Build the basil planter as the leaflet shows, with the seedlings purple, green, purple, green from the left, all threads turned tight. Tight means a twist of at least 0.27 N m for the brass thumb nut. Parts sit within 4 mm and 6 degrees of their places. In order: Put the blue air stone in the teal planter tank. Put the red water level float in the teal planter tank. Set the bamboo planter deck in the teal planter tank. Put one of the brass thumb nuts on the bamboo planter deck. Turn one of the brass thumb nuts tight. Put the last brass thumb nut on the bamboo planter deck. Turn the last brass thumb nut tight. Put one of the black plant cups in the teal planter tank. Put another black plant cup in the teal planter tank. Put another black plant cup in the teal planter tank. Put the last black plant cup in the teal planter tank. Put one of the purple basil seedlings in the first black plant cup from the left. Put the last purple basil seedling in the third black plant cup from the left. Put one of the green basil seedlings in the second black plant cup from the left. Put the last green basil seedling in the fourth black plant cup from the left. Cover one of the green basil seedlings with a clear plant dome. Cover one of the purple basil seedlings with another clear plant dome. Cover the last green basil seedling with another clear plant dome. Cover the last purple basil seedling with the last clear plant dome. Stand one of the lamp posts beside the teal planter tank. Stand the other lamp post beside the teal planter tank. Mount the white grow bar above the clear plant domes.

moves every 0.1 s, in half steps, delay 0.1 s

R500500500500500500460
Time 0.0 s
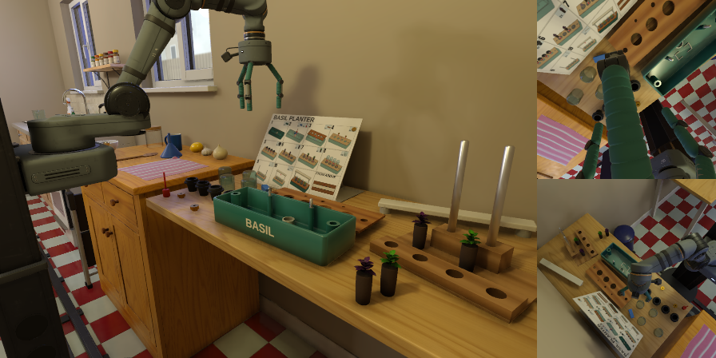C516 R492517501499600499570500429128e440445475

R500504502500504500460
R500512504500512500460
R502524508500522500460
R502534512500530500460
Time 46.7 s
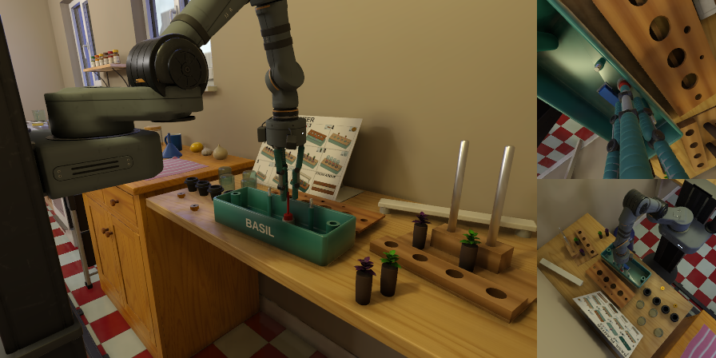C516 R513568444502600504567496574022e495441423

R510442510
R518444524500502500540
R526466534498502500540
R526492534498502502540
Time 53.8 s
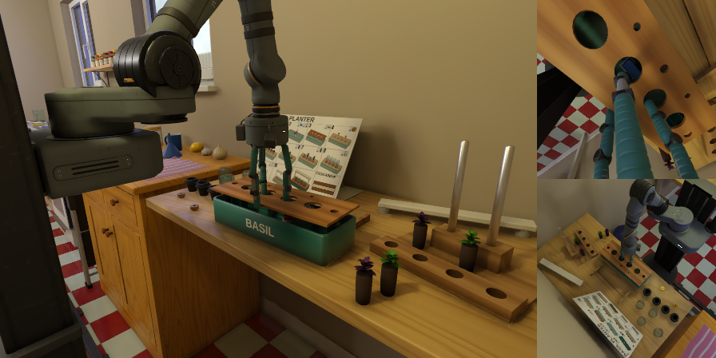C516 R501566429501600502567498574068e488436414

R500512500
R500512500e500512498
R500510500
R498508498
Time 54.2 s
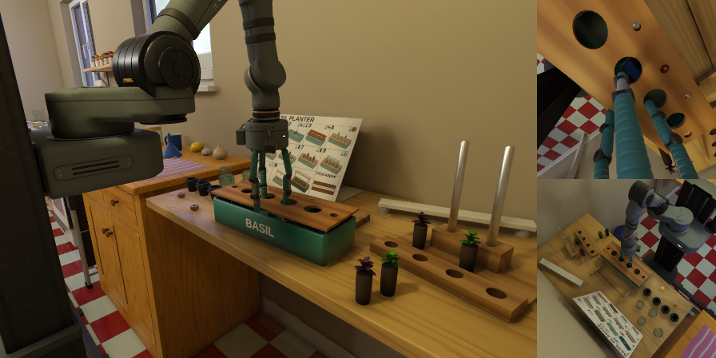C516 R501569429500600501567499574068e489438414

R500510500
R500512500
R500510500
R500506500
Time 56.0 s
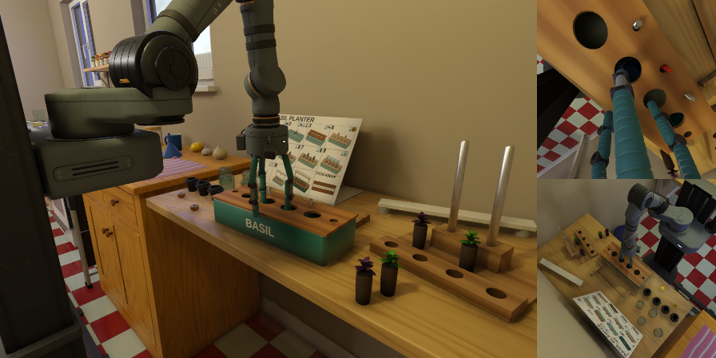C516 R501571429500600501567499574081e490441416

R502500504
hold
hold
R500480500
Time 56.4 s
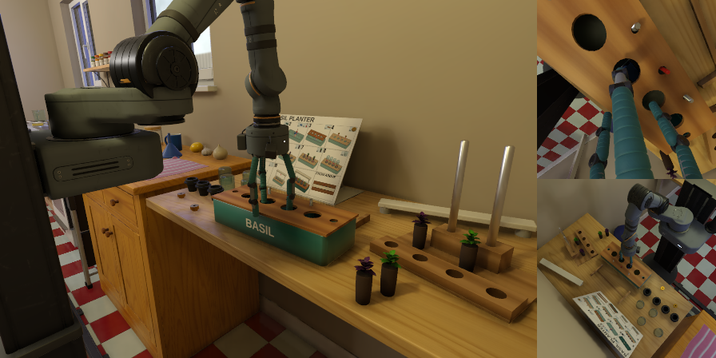C516 R501571430500600501567499574084e490441416

R496460502500500500460
R476458516500502500460
R456468533500502500460
R435484551500502502464e452488521
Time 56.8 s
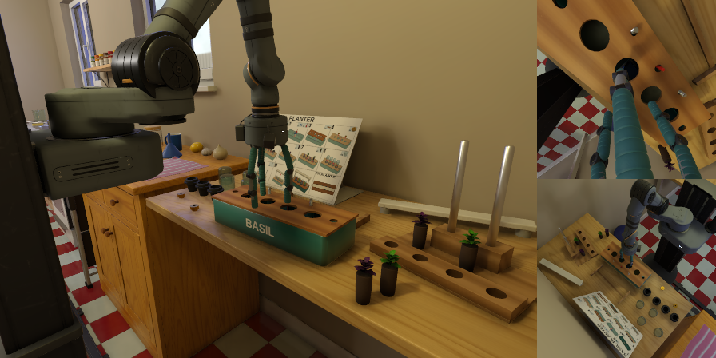C516 R499565431500600502567498574078e486436414

R421498563e450502539
R415502565498502502500e451504555
R413502567e449504557
R413504569500502502500
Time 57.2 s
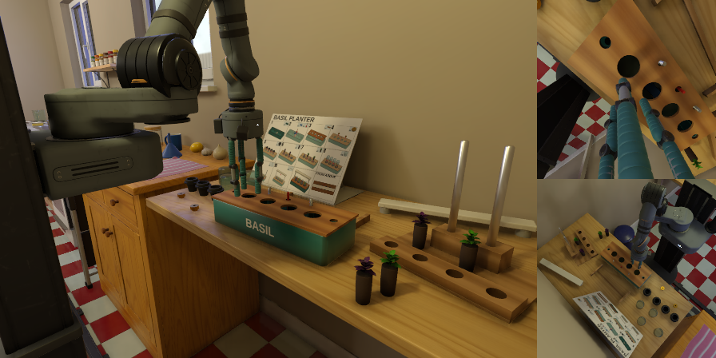C516 R481563445500600501568499573042e472435425

R413504567
R413502565500502502500
R413502565500502502500
R415502567500502502500
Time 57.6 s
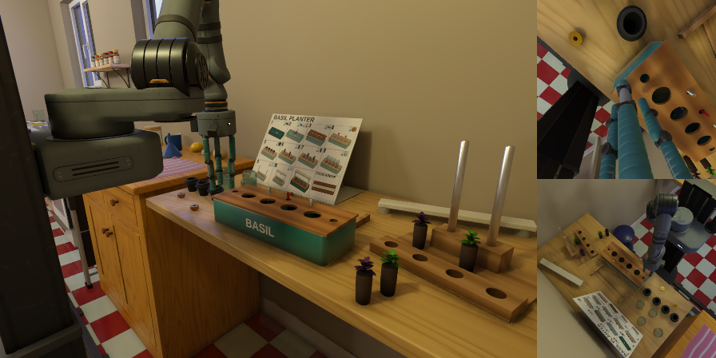C516 R463564460500600500570500572042e460436437

R417506565500502502500
R421522561500502502500
R427540555
R448554541
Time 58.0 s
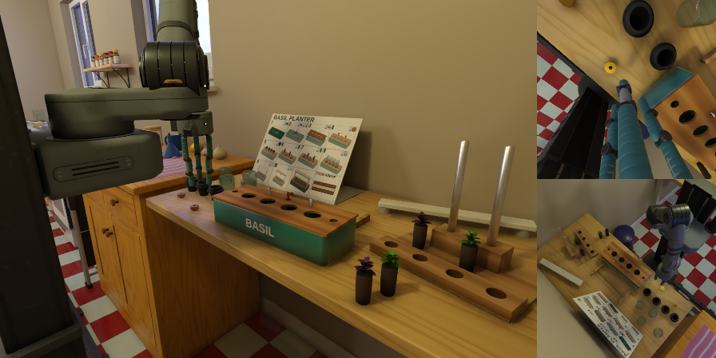C516 R448566472500600499571500571042e452440446

R472560524502502502500e476550538
R490550508e490542522
R498532500
R500514500
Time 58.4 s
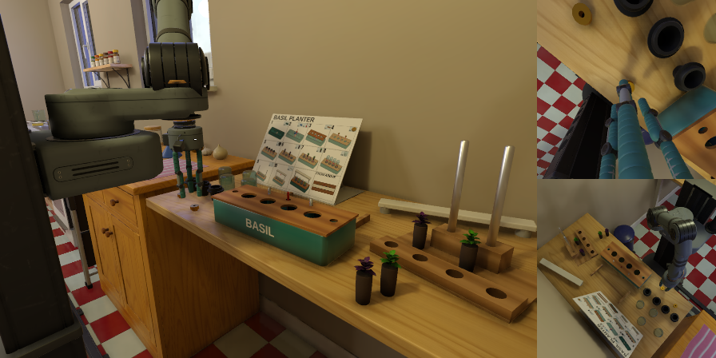C516 R440578478500600499571501570042e446450455

hold
hold
hold
R506512500
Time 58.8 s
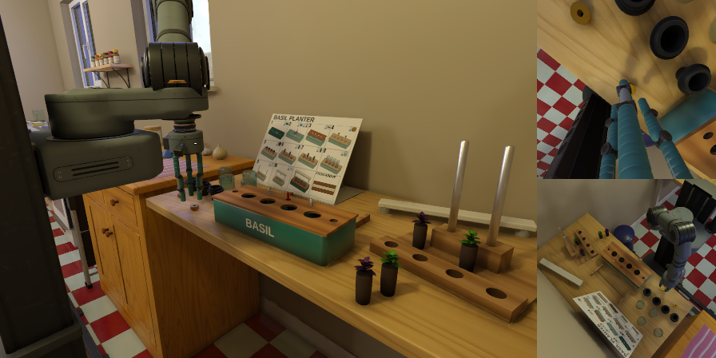C516 R440579478499600500571500570042e446451456

R508524502500498498500
R508532504
R506534504
R504528500
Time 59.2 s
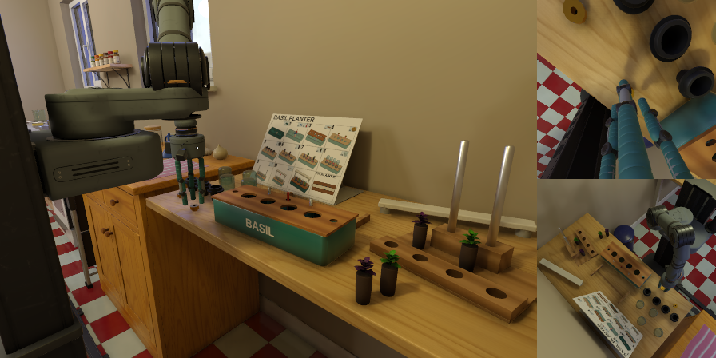C516 R441584479500600500571500571042e445454458

R500518500
R500510500
hold
R500500500
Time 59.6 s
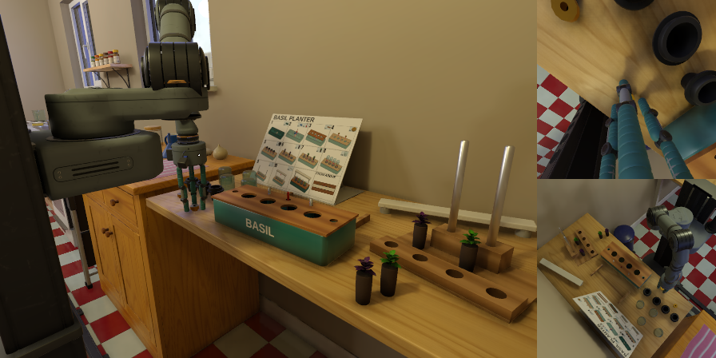C516 R442588479500600500571500571042e445458461

R500500500500500500477
hold
hold
hold
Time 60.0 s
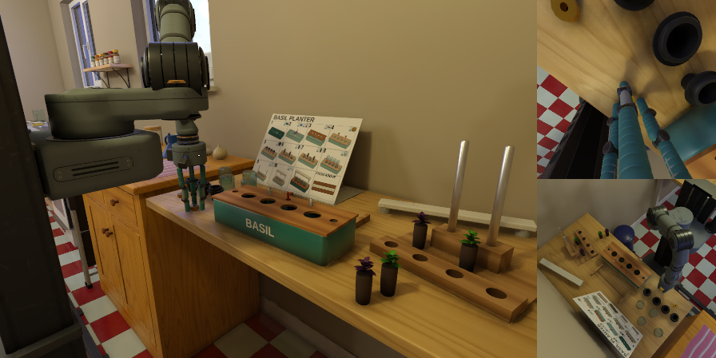C516 R442588479500600500571500571032e445458461

hold
hold
hold
R500498500500500500492
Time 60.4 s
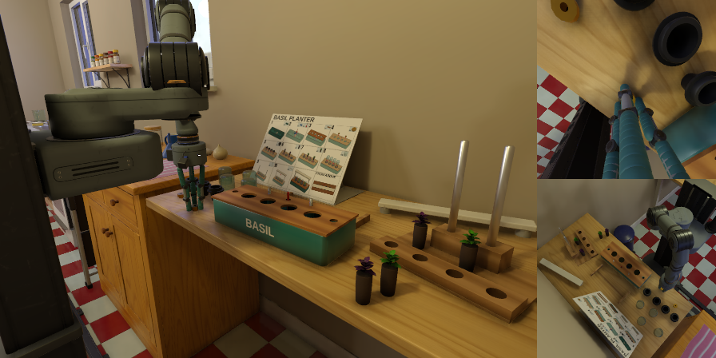C516 R442588479500600500571500571026e445458461

hold
hold
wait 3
R500480498
R502456498
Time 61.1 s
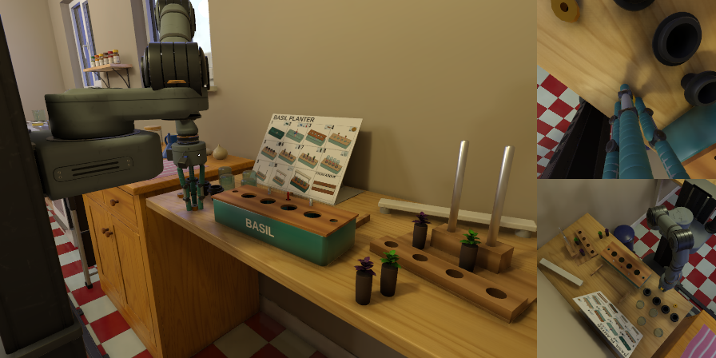C516 R442588479500600500571500571026e445457460

R512430494
R526416486
R548422475
R568436465
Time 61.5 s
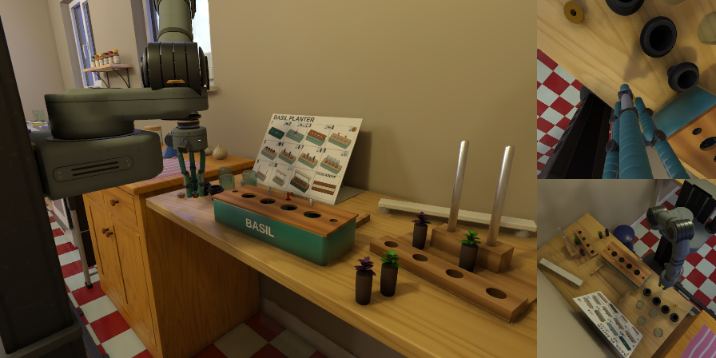C516 R444575477500600501571499571026e449447453

R583458457498498500500
R591476453
R593484453
R593486453500498498500
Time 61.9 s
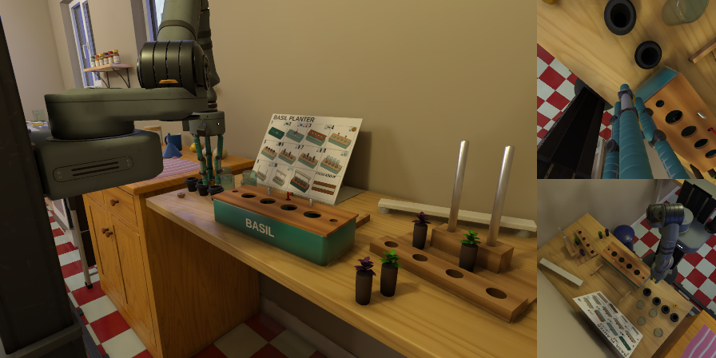C516 R463564467499600500570500571026e464437439

R593488451
R593488453500498498500
R593488451
R593488453
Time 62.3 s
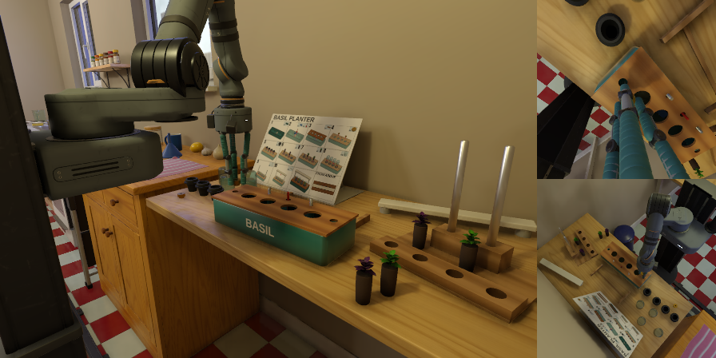C516 R480562458499600500569500572026e473436431

R593488453498498498500
R593488453
R593488453500498498500
R593488453500498498500
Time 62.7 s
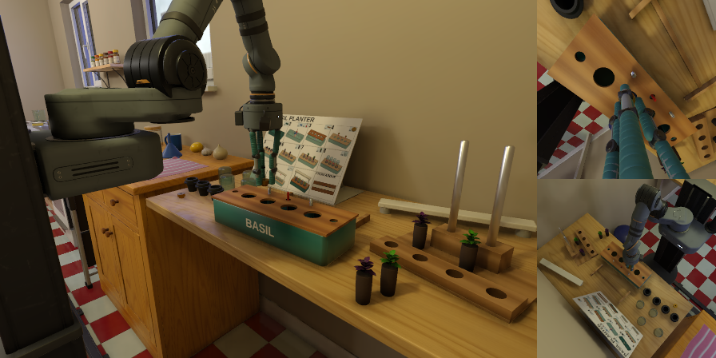C516 R503559446499600500568501573026e486435419

R591488453
R587488455500498498500
R572498463
R556510471
